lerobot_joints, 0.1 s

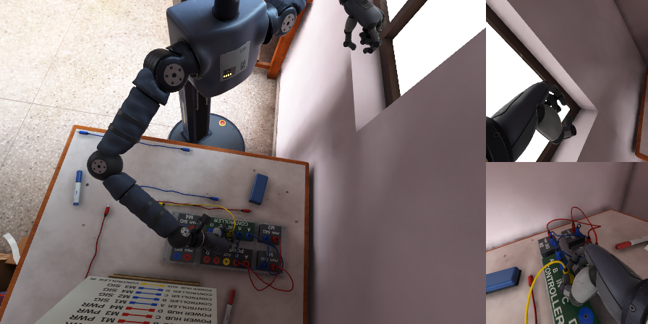R joints 31 63 -48 83 120 -36 -9, 549 -303 59, -7 70 -71, 100 9 0, 3, tips 18 34 106, 18 58 108, 6 46 63, -10 43 55, -22 42 50. L joints 13 124 44 136 93 -66 72, 386 212 537, 50 0 -87, -87 0 -50, 12, tips 17 -28 106, 17 -66 108, 6 -43 74, -10 -40 66, -21 -39 60. Torso joints 720. Base. Camera 552 -450 1044, -19 34 -92, 62 77 16
{"right_j1.pos": 31.1, "right_j2.pos": 62.9, "right_j3.pos": -48.1, "right_j4.pos": 83.0, "right_j5.pos": 120.2, "right_j6.pos": -36.4, "right_j7.pos": -8.7, "right_grip.pos": 3, "right_thumb_x.pos": 17.8, "right_thumb_y.pos": 34.0, "right_thumb_z.pos": 105.9, "right_index_x.pos": 18.2, "right_index_y.pos": 58.5, "right_index_z.pos": 108.5, "right_middle_x.pos": 6.3, "right_middle_y.pos": 45.7, "right_middle_z.pos": 62.7, "right_ring_x.pos": -10.2, "right_ring_y.pos": 43.2, "right_ring_z.pos": 55.1, "right_little_x.pos": -22.3, "right_little_y.pos": 42.0, "right_little_z.pos": 50.1, "left_j1.pos": 12.6, "left_j2.pos": 124.1, "left_j3.pos": 44.0, "left_j4.pos": 136.3, "left_j5.pos": 92.9, "left_j6.pos": -65.9, "left_j7.pos": 72.0, "left_grip.pos": 13, "left_thumb_x.pos": 17.1, "left_thumb_y.pos": -27.8, "left_thumb_z.pos": 106.0, "left_index_x.pos": 17.3, "left_index_y.pos": -66.3, "left_index_z.pos": 108.1, "left_middle_x.pos": 6.1, "left_middle_y.pos": -43.4, "left_middle_z.pos": 74.5, "left_ring_x.pos": -10.0, "left_ring_y.pos": -40.3, "left_ring_z.pos": 66.2, "left_little_x.pos": -21.5, "left_little_y.pos": -39.2, "left_little_z.pos": 59.6, "t1.pos": 719.6, "forward.pos": 0.0, "left.pos": 0.0, "turn_left.pos": 0.0}

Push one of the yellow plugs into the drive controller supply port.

{"right_j1.pos": 30.7, "right_j2.pos": 62.9, "right_j3.pos": -48.0, "right_j4.pos": 82.8, "right_j5.pos": 120.5, "right_j6.pos": -36.4, "right_j7.pos": -9.2, "right_grip.pos": 0, "right_thumb_x.pos": 19.3, "right_thumb_y.pos": 45.0, "right_thumb_z.pos": 99.9, "right_index_x.pos": 20.7, "right_index_y.pos": 47.0, "right_index_z.pos": 101.5, "right_middle_x.pos": 6.4, "right_middle_y.pos": 45.7, "right_middle_z.pos": 62.7, "right_ring_x.pos": -10.7, "right_ring_y.pos": 42.9, "right_ring_z.pos": 55.7, "right_little_x.pos": -21.3, "right_little_y.pos": 42.0, "right_little_z.pos": 51.1, "left_j1.pos": 12.6, "left_j2.pos": 124.2, "left_j3.pos": 44.0, "left_j4.pos": 136.3, "left_j5.pos": 92.9, "left_j6.pos": -65.9, "left_j7.pos": 72.0, "left_grip.pos": 13, "left_thumb_x.pos": 17.1, "left_thumb_y.pos": -27.7, "left_thumb_z.pos": 106.1, "left_index_x.pos": 17.0, "left_index_y.pos": -66.3, "left_index_z.pos": 108.1, "left_middle_x.pos": 6.0, "left_middle_y.pos": -43.1, "left_middle_z.pos": 74.4, "left_ring_x.pos": -10.1, "left_ring_y.pos": -40.2, "left_ring_z.pos": 66.6, "left_little_x.pos": -21.0, "left_little_y.pos": -39.0, "left_little_z.pos": 60.3, "t1.pos": 719.6, "forward.pos": -0.1, "left.pos": 0.0, "turn_left.pos": 0.0}
